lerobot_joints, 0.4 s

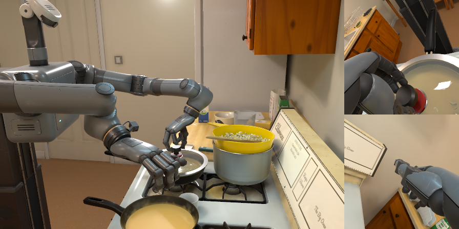R joints 110 121 -115 127 -143 62 -96, 504 -469 1164, 31 -26 -91, 71 -58 41, 0, tips 66 95 79, 27 81 104, 6 85 110, -16 79 105. L joints 68 34 -56 79 110 -101 -94, 526 39 1057, 0 0 -100, 89 45 0, 35, tips 16 -20 124, 26 -73 125, 6 -70 124, -14 -42 57. Torso joints 770. Base. Camera 568 -1065 1507, -5 96 -28, 100 4 -3
{"right_j1.pos": 109.9, "right_j2.pos": 120.7, "right_j3.pos": -115.1, "right_j4.pos": 126.7, "right_j5.pos": -143.1, "right_j6.pos": 61.6, "right_j7.pos": -96.0, "right_grip.pos": 0, "right_thumb_x.pos": 66.3, "right_thumb_y.pos": 95.0, "right_thumb_z.pos": 79.1, "right_index_x.pos": 27.2, "right_index_y.pos": 81.0, "right_index_z.pos": 104.3, "right_middle_x.pos": 5.6, "right_middle_y.pos": 84.7, "right_middle_z.pos": 110.4, "right_ring_x.pos": -15.8, "right_ring_y.pos": 78.8, "right_ring_z.pos": 105.0, "left_j1.pos": 67.8, "left_j2.pos": 33.7, "left_j3.pos": -55.9, "left_j4.pos": 79.0, "left_j5.pos": 110.0, "left_j6.pos": -101.3, "left_j7.pos": -93.6, "left_grip.pos": 37, "left_thumb_x.pos": 16.5, "left_thumb_y.pos": -19.8, "left_thumb_z.pos": 123.7, "left_index_x.pos": 25.9, "left_index_y.pos": -73.1, "left_index_z.pos": 125.2, "left_middle_x.pos": 5.6, "left_middle_y.pos": -70.4, "left_middle_z.pos": 124.2, "left_ring_x.pos": -13.5, "left_ring_y.pos": -42.5, "left_ring_z.pos": 56.5, "t1.pos": 770.4, "forward.pos": 0.0, "left.pos": 0.0, "turn_left.pos": 0.0}

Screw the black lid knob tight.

{"right_j1.pos": 110.0, "right_j2.pos": 120.9, "right_j3.pos": -115.0, "right_j4.pos": 126.7, "right_j5.pos": -143.0, "right_j6.pos": 61.5, "right_j7.pos": -96.2, "right_grip.pos": 0, "right_thumb_x.pos": 66.2, "right_thumb_y.pos": 95.0, "right_thumb_z.pos": 79.1, "right_index_x.pos": 27.5, "right_index_y.pos": 81.1, "right_index_z.pos": 104.4, "right_middle_x.pos": 5.6, "right_middle_y.pos": 84.9, "right_middle_z.pos": 110.4, "right_ring_x.pos": -16.2, "right_ring_y.pos": 79.0, "right_ring_z.pos": 105.0, "left_j1.pos": 58.8, "left_j2.pos": 47.9, "left_j3.pos": -52.9, "left_j4.pos": 98.7, "left_j5.pos": 104.3, "left_j6.pos": -74.6, "left_j7.pos": -54.1, "left_grip.pos": 47, "left_thumb_x.pos": 16.6, "left_thumb_y.pos": -15.4, "left_thumb_z.pos": 123.8, "left_index_x.pos": 25.9, "left_index_y.pos": -77.5, "left_index_z.pos": 125.3, "left_middle_x.pos": 5.6, "left_middle_y.pos": -77.3, "left_middle_z.pos": 124.4, "left_ring_x.pos": -13.5, "left_ring_y.pos": -40.5, "left_ring_z.pos": 62.5, "t1.pos": 769.4, "forward.pos": 0.0, "left.pos": 0.0, "turn_left.pos": 0.0}
